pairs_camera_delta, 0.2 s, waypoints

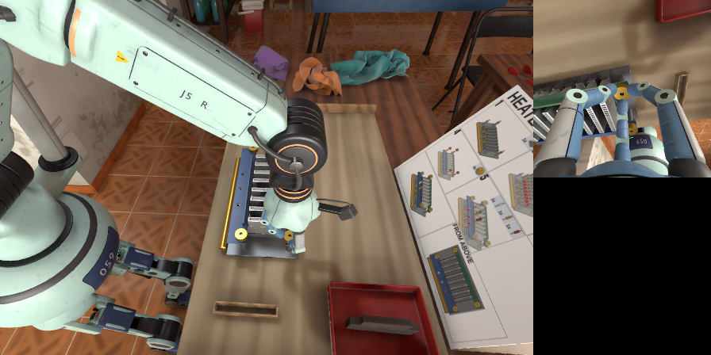R 46 112 519, 4 64 77, -71 56 -43, 18, tips 0 -17 146, 15 8 146, -15 9 147. Base. Camera 566, -3 -63 -77

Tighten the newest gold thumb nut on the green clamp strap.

position x=+0 y=+1 z=+1 rotation rx=+0.8 ry=+15.4 rz=+18.7 grip=-14 thumb thumb_x=+0 thumb_y=+9 thumb_z=-4 index index_x=-11 index_y=-6 index_z=-5 middle middle_x=+11 middle_y=-8 middle_z=-6 | base forward=+0 left=+0 turn_left=+0.0
